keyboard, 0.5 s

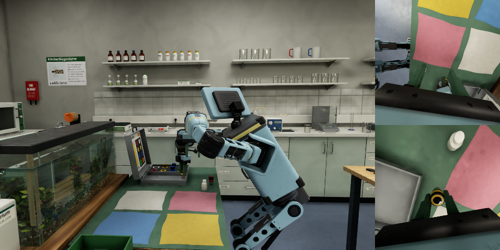R -32 475 1454, 0 100 -1, 50 0 -86, 30. L 28 325 1314, -1 100 1, -100 -1 9, 55. Base. Camera 579, 0 12 99, 100 1 0

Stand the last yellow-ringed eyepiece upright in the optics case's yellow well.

R> a37 r14 w73 e8 x14
